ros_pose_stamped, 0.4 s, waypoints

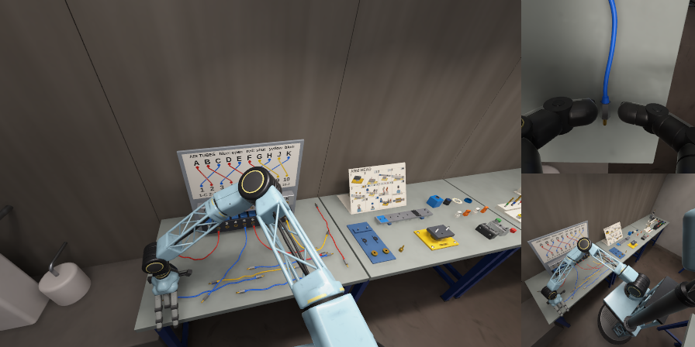R 505 503 54, 0 0 -100, -100 -2 0, 19, tips 0 -22 158, 30 124 157, 0 20 160, -30 125 157. Base. Head -9 36. Camera 27 191 1009, 80 -12 -58, -15 -99 0
pose: {position: {x: 0.5055, y: 0.5034, z: 0.0541}, orientation: {x: -0.713, y: 0.701, z: 0.000, w: 0.002}}
gripper: {position: 0.0192}
thumb: {thumb_x: 0.0000, thumb_y: -0.0225, thumb_z: 0.1579}
index: {index_x: 0.0303, index_y: 0.1243, index_z: 0.1568}
middle: {middle_x: 0.0000, middle_y: 0.0200, middle_z: 0.1603}
ring: {ring_x: -0.0303, ring_y: 0.1246, ring_z: 0.1572}
base: {forward: 0.0000, left: 0.0000, turn_left: 0.000}
head: {pan: -0.151, tilt: 0.621}

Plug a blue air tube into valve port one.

pose: {position: {x: 0.5088, y: 0.4988, z: 0.0041}, orientation: {x: -0.708, y: 0.706, z: 0.001, w: 0.004}}
gripper: {position: 0.0193}
thumb: {thumb_x: 0.0000, thumb_y: -0.0224, thumb_z: 0.1580}
index: {index_x: 0.0303, index_y: 0.1239, index_z: 0.1573}
middle: {middle_x: 0.0000, middle_y: 0.0202, middle_z: 0.1605}
ring: {ring_x: -0.0303, ring_y: 0.1246, ring_z: 0.1574}
base: {forward: -0.0001, left: 0.0000, turn_left: -0.001}
head: {pan: -0.154, tilt: 0.622}
